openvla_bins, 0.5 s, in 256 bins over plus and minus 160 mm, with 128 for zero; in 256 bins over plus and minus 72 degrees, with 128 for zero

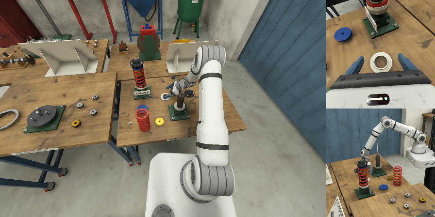R 24 -127 981, -71 26 65, 22 -79 57, 99. Camera 784, 0 -58 -82

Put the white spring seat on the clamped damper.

127 136 139 128 128 128 229
